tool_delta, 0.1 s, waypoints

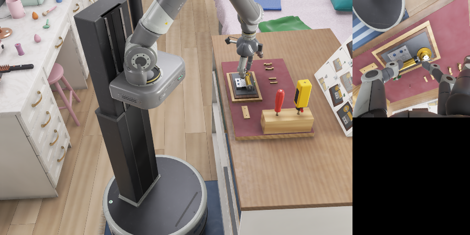R 260 950 1307, 0 100 1, 48 -1 88, 48, tips 0 -32 176, 30 125 157, 0 39 180, -30 124 157. Base. Camera 1066, -4 68 73, 100 6 0

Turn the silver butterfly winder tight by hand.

R518498501501500494493t500501500i500500500m500492499r500500500
